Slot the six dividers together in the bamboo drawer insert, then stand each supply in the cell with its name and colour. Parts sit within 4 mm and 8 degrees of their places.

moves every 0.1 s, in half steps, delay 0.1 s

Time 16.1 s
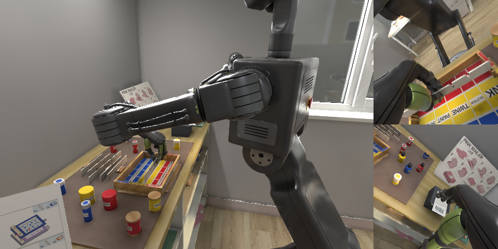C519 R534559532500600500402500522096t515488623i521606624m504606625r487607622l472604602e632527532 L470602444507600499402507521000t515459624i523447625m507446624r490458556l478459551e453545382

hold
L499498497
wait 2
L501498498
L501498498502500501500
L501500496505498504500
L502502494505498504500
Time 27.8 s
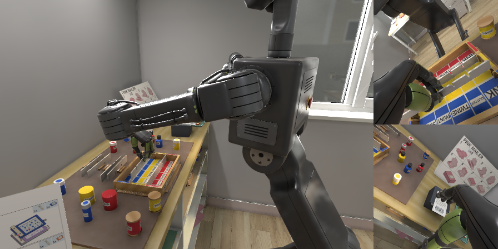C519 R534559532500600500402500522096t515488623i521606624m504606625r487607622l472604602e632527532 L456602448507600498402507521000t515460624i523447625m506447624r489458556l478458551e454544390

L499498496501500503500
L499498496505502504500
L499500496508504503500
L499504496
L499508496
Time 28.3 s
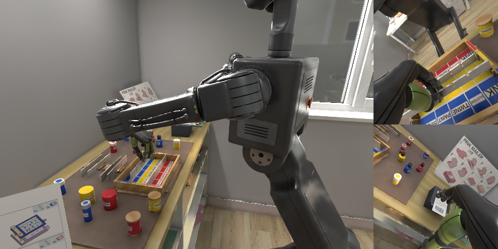C519 R534559532500600500402500522096t515488623i521606624m504606625r487607622l472604602e632527532 L456602447505600501403505523000t515460624i523447625m506447624r489458556l478458551e454544388

L501510496
L501510496
L499510496
L499510496
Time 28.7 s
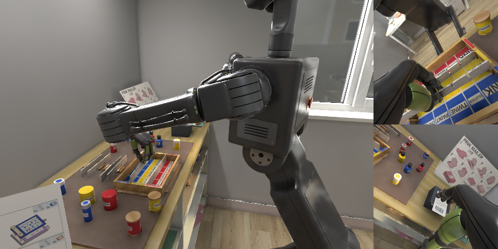C519 R534559532500600500402500522096t515488623i521606624m504606625r487607622l472604602e632527532 L456605447505600501403505523000t515460624i523447625m506447624r489458556l478458551e454545388

L501510496
L501510496497500501500
L501510498
L501510498497500501500
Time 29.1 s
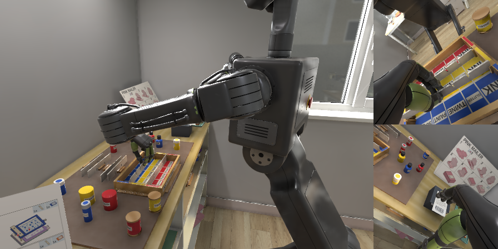C519 R534559532500600500402500522096t515488623i521606624m504606625r487607622l472604602e632527532 L456607447504600500403504523000t515460624i523447625m506447625r489458556l478458551e455546389

L501510498497500501500
L501510498497500501500
L501510498497500501500
L501510498497500501500
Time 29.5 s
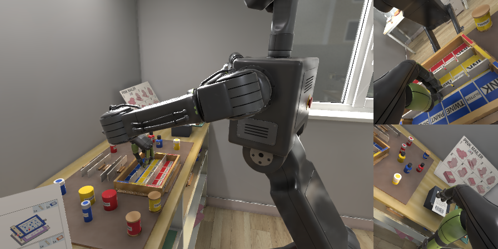C519 R534559532500600500402500522096t515488623i521606624m504606625r487607622l472604602e632527532 L456609448504600498403504523000t515460624i523447625m506447625r489458556l478458551e456547390

L501510498498500499500
L501508498498500499500
L501504498
hold
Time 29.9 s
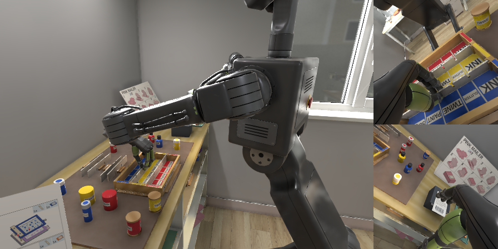C519 R534559532500600500402500522096t515488623i521606624m504606625r487607622l472604602e632527532 L456612447504600496403505523000t515460624i523447625m506447624r489458556l478458551e456548392

hold
Lt501491497i499505498m500503499
L501498498t501500500i500501500m500501500
L501496498t500502500i500498500m500498500
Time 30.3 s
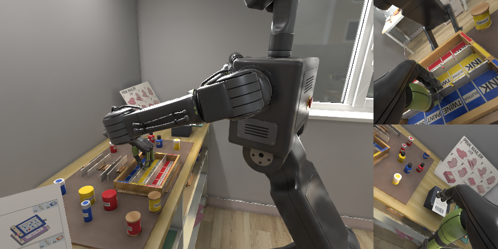C519 R534559532500600500402500522096t515488623i521606624m504606625r487607622l472604602e632527532 L456612447504600496403504523000t515460624i523446626m506447625r489458556l478458551e456548392

L501494498t500504500i500496500m500496500
L501482498t500504500i500495500m500495500
L499468497500496500500t500499500i500499500m500499500r500500501
L494458498501484503500t500499500i500499500m500499500r500502503l500500503
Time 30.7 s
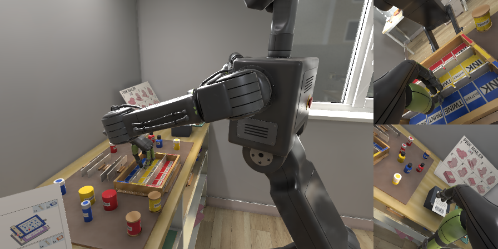C519 R534559532500600500402500522096t515488623i521606624m504606625r487607622l472604602e632527532 L456609447504600496403504522007t515464624i523442626m506442625r489458556l478458551e456548392

L490456499501468503500t500499500r500502506l501502505e487478470
L482466498501452503500t500501500i501499500r500501504l501503504e488482460
L475480498501438504500l501502504e491492451
L475492500501434504500r500500502l501501503e495500446
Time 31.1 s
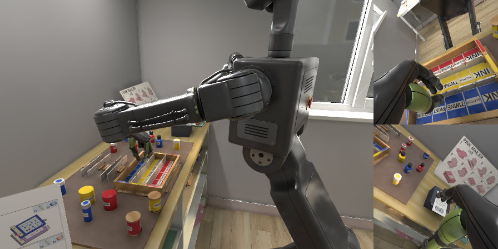C519 R534559532500600500402500522096t515488623i521606624m504606625r487607622l472604602e632527532 L453602448502600497400502495006t515463624i523442626m506442625r490460561l478460556e454544385

L475498500501432504500e497502446
L476498503501432504500r500500502l500500502e499500445
L474498502501432504500t500501500r500500502e499494447
L475500500499432504500r500500502e502498450
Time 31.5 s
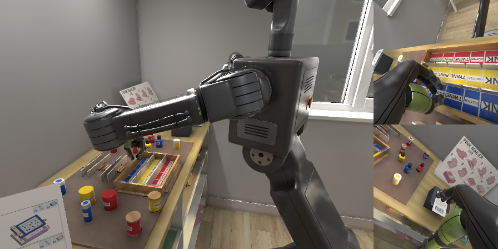C519 R534559532500600500402500522096t515488623i521606624m504606625r487607622l472604602e632527532 L446602449500600497419498441007t515464624i524442626m506442625r490460564l478461559e453543371

L477498501499432504500r500500502e503496454
L476498503499432504500e503494459
L476498503499432504500e501488465
L476498503497432503500
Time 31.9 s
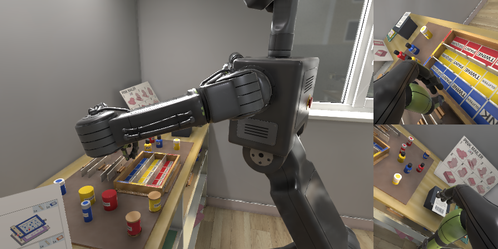C519 R534559532500600500402500522096t515488623i521606624m504606625r487607622l472604602e632527532 L441602449499600495459495409008t515465624i524442626m506442625r490460566l478461559e453541362

L476498503497432503500
L476500503497432501500
L474498502498432499500
L473498504498432499500
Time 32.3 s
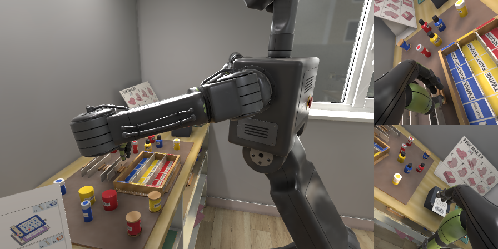C519 R534559532500600500402500522096t515488623i521606624m504606625r487607622l472604602e632527532 L435602450501600492508492401008t515465624i524442626m506442625r490460566l478461559e453539358

L474498502496430499500
L476498503496430499500
L474498502496430499500e495496522
L474500502496432499500
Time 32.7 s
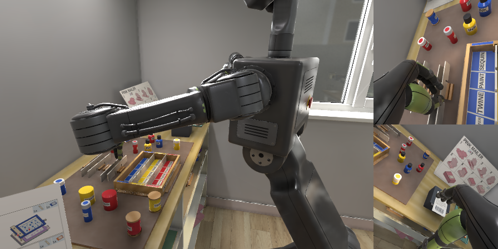C519 R534559532500600500402500522096t515488623i521606624m504606625r487607622l472604602e632527532 L430602451506599491550489414008t515465624i524442626m506442625r490460566l478461559e453539359

L474498502497430497500
L474498502499430497500
L474500502499432497500
L477504501499440497500
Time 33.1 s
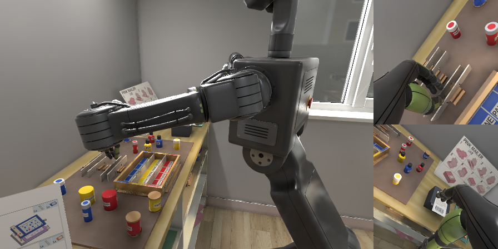C519 R534559532500600500402500522096t515488623i521606624m504606625r487607622l472604602e632527532 L424602452513599493588486456008t515465624i524442626m506442625r490460566l478461559e452540368

L481510500499450497500e500506538
L488518498499466497500e501506530
L494522498500484500500e501506515
L499516497500494500500e502508507
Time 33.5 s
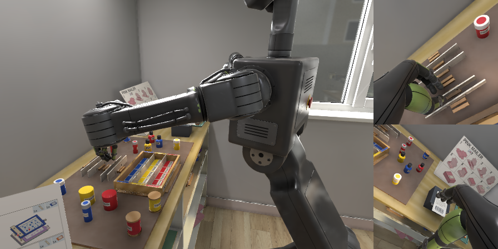C519 R534559532500600500402500522096t515488623i521606624m504606625r487607622l472604602e632527532 L421606452515599496597484480008t515465624i524442626m506442625r490460566l478461559e452542374

hold
hold
hold
L503504499500502500500
L503512497
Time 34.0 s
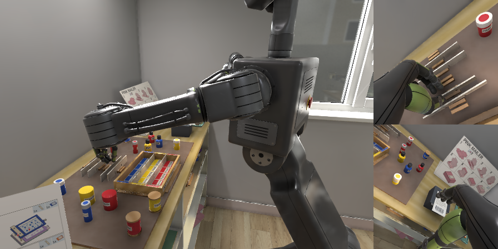C519 R534559532500600500402500522096t515488623i521606624m504606625r487607622l472604602e632527532 L421607452516599496597484481008t515465624i524442626m506442625r490460566l478461559e452542374

L503520497
L501524498
L501520498
L503512499t500496500i500506499m500504500
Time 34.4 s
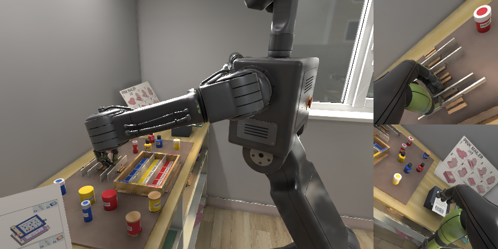C519 R534559532500600500402500522096t515488623i521606624m504606625r487607622l472604602e632527532 L421612452516599496597484481008t515465624i524442626m506442625r490460566l478461559e453544374

L503506499
L503500497t500496500i500505500m500504500
L503498497t500499500i499500500m500504500
Lt500497499i499501500m500501500
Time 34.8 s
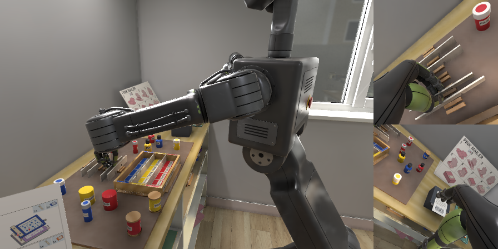C519 R534559532500600500402500522096t515488623i521606624m504606625r487607622l472604602e632527532 L421613452515599496597484481001t515462625i524446626m506446625r490460566l478461559e453545374

Lt501489496i498505498m500504498r500500498l501500499
Lt502482493i498508497m500506496r500500497l501500497
L501496498t502481492i498509496m500508495
L501484498t502482493i498510496m499509495r500500497l501500497
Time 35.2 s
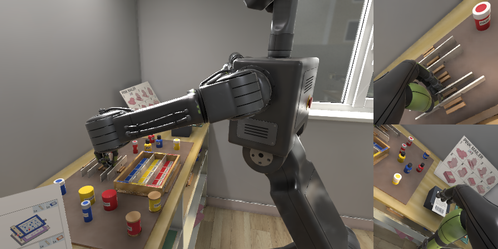C519 R534559532500600500402500522096t515488623i521606624m504606625r487607622l472604602e632527532 L421613452515599496597484481000t515460624i523447625m507446625r490460563l479461557e453545374

L503468497r500500497
L503448497502504501500l501499498
L506436494502508501500r500499497l500500498
L519440487501522503500e494468468
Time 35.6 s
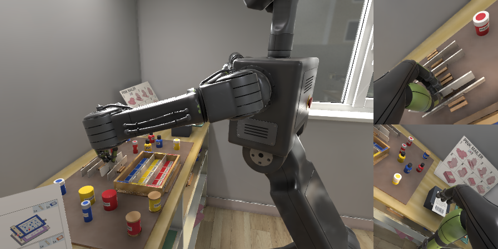C519 R534559532500600500402500522096t515488623i521606624m504606625r487607622l472604602e632527532 L422603452515599497596485477000t515459623i523447625m505447625r490460560l479460554e452541372

L533456477501538504500r500499497l500500498
L544470470502552507500
L551484466504560508500
L554492463506564506500r500499498l500499499
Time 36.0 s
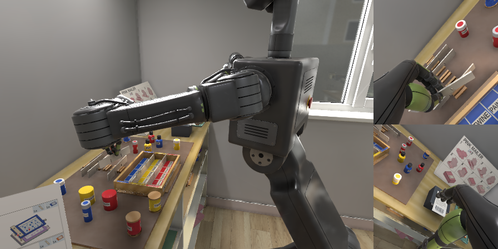C519 R534559532500600500402500522096t515488623i521606624m504606625r487607622l472604602e632527532 L431597446508599494583490445000t515459623i523447625m505447625r490459557l479460552e453537359

L554496463506564506500
L554498463506564506500
L554498463507564504500t501484494r500499499l500499499
L552498465508564503500e522480442
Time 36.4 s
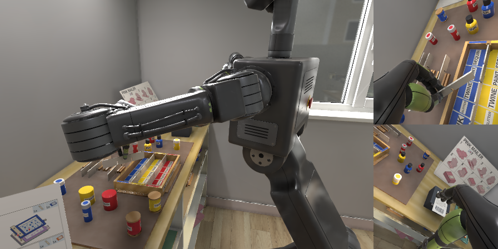C519 R534559532500600500402500522096t515488623i521606624m504606625r487607622l472604602e632527532 L442596439501600497548496412000t515459624i523447625m505447625r490458556l478459551e457535343

L554498463508566503500
L553496463508566501500
L550498464508564501500
L544506468506556500500
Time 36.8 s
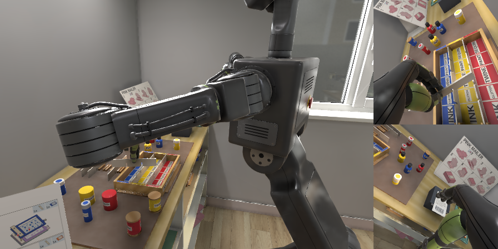C519 R534559532500600500402500522096t515488623i521606624m504606625r487607622l472604602e632527532 L453596431500600503502503400000t515459624i523447625m505447625r490457556l478459551e462532333

L538516475504546499500
L522524484503528499500
L511526493503512499500
L503516497501504498500
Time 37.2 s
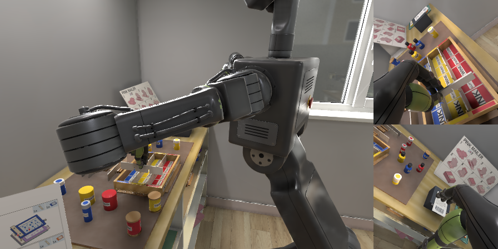C519 R534559532500600500402500522096t515488623i521606624m504606625r487607622l472604602e632528532 L459600428501600506479506402000t515459624i523447625m505447625r490457556l478459551e463533331

hold
hold
hold
L502500501497500503500
L506502502494500506500
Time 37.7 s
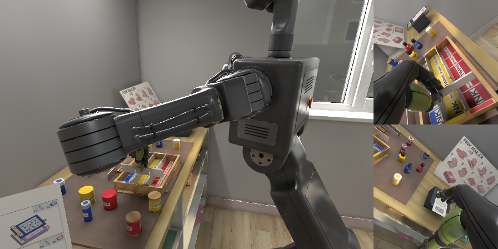C519 R534559532500600500402500522096t515488623i521606624m504606625r487607622l472604602e632527532 L459601428502600506479506403000t515459624i523447625m505447625r490457556l478459551e463533332

L508504503494500504500
L504506501497500503500
L503508499
L503508497
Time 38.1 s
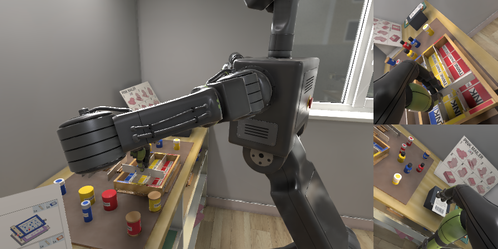C519 R534559532500600500402500522096t515488623i521606624m504606625r487607622l472604602e632528532 L459603428499600502478502402000t515459624i523447625m505447625r490457556l478459551e462534333

L505506497
L503506499
L501508498
L498510499501500498500
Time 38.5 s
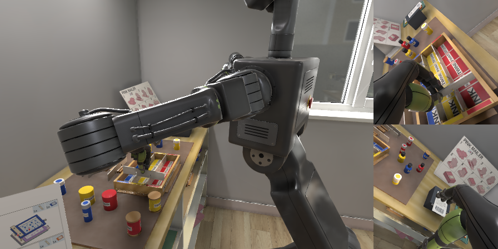C519 R534559532500600500402500522096t515488623i521606624m504606625r487607622l472604602e632528532 L460605428499600502478501402000t515459624i523447625m505447625r490457556l478459551e462535334

L500510500499500496500
L498508499498500493500
L498508499
L501510498
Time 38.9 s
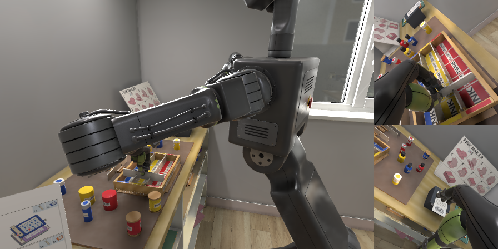C519 R534559532500600500402500522096t515488623i521606624m504606625r487607622l472604602e632528532 L459607428502600501479501402000t515459624i523447625m505447625r490457556l478459551e462536335

L501512498500500500500
L501510498
L501510498
L501510498
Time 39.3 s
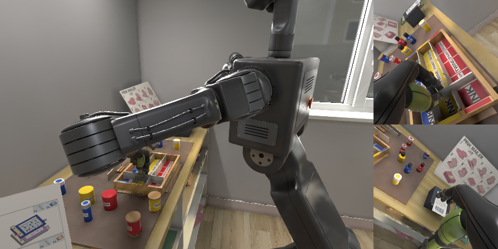C519 R534559532500600500402500522096t515488623i521606624m504606625r487607622l472604602e632527532 L459609428503600501479501402000t515459624i523447625m505447625r490457556l478459551e461537335

L501510498501500498500
L501510498
L501510498
L503508499
